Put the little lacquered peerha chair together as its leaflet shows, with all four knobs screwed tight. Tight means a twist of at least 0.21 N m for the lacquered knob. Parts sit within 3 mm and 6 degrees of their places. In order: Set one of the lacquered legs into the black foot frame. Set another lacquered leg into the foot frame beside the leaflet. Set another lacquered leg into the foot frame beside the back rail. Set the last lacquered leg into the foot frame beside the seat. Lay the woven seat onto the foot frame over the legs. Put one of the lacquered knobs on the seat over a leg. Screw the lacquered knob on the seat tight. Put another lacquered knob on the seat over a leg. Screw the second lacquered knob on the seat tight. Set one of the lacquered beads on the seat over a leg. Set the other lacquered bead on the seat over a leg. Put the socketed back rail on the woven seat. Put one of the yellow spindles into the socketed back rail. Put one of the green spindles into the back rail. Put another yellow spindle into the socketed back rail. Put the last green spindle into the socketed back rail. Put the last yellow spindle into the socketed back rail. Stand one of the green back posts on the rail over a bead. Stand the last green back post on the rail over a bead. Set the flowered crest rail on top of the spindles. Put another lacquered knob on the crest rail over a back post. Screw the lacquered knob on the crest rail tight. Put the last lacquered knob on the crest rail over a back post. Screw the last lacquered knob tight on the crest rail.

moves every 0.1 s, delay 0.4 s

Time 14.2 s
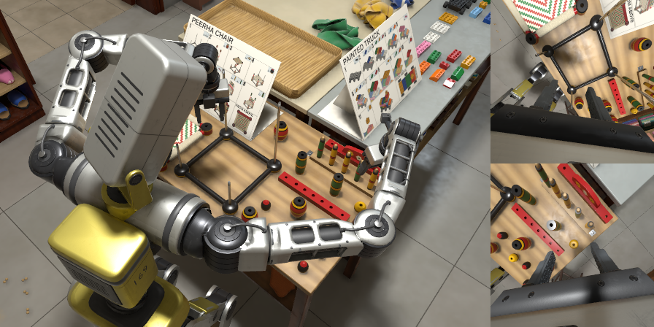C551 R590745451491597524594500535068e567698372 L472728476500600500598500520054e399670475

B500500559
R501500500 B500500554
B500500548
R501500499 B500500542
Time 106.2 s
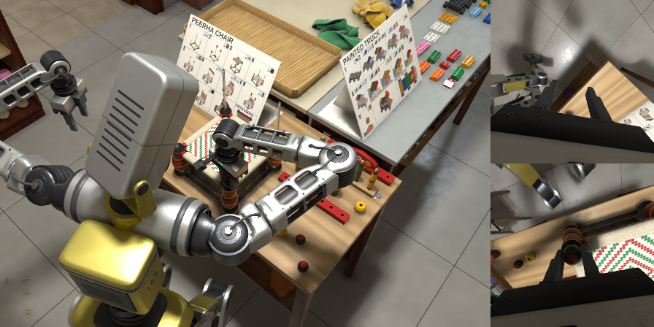C551 R491759439499600500447500585031e555694407 L377741484500600500528500596054e325698436

R500500500499556501500
R500500500500543501500
R500500500500529500500
R500500500499522500500e498495501
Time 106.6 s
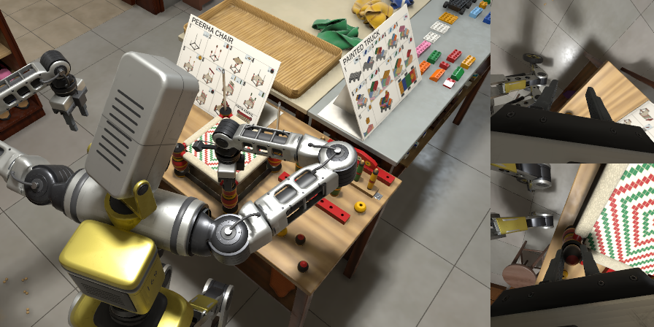C551 R491759439500600500527500596032e555693407 L377741484500600500528500596054e325698436

R500500500499520500500
R500500500500520500500
R500500500500522500500
R500500500500535500500
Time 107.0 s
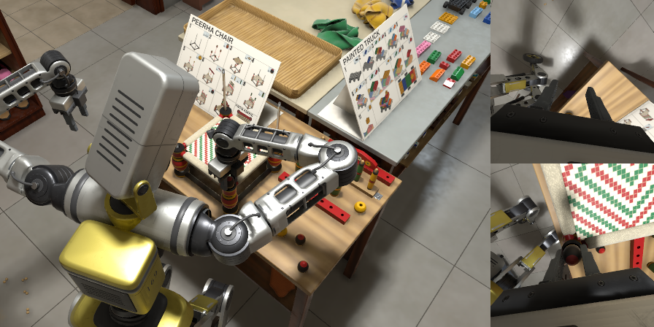C551 R491759439499600500574500567031e555692407 L377741484500600500528500596054e325698436

R500500500500549500500
R500500500500556500500e500495499
R500500500499556500500
R500500500499543500500
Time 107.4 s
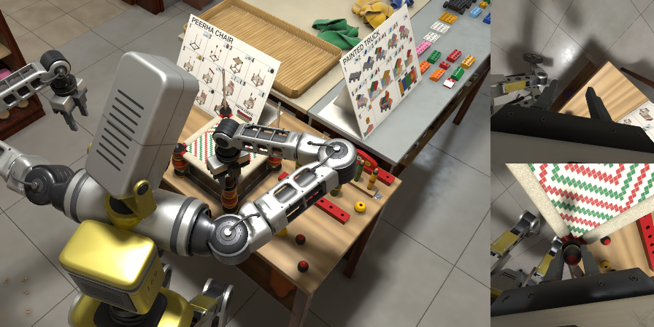C551 R491759439499600500591501540031e555692407 L377741484500600500528500596054e325698436

R500500500500529500500
R500500500500522500500
R500500500500520501500
R500500500500520500500
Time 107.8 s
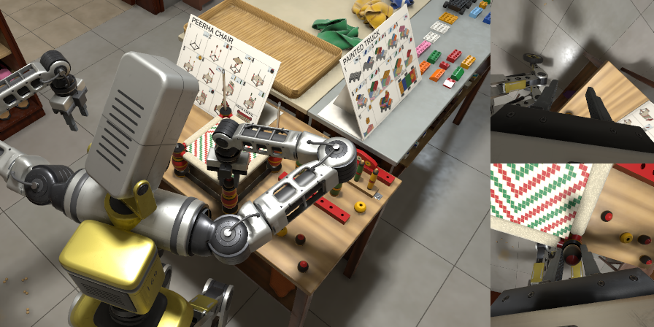C551 R491759439500600500594500466031e554690407 L377741484500600500528500596054e325698436

R500500500500523500500e499496500
R500500500500535500500
R500500500500547500500
R500500500500547500500e498495500
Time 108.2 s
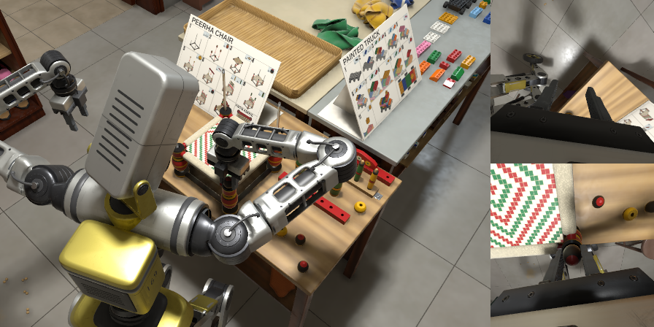C551 R491759439499600500579501439031e555690407 L377741484500600500528500596054e325698436

R500500500500540500500
R500500500500524500500
hold
hold
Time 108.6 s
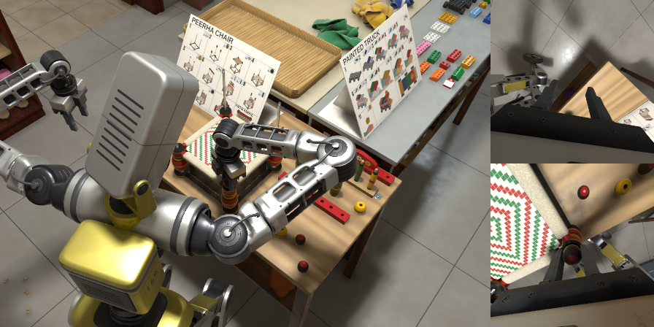C551 R491759439500600500537500407032e554689406 L377741484500600500528500596054e325698436

hold
R500500500500500500517
hold
hold
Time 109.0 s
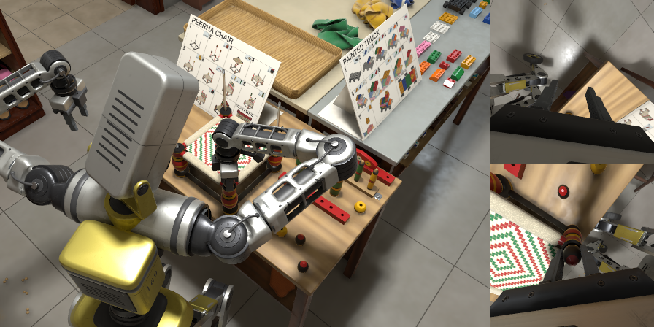C551 R491759439500600500509500400030e554688406 L377741484500600500528500596054e325698436

hold
R503496500500498500500
R508488500500495500500
R520490501500489500500
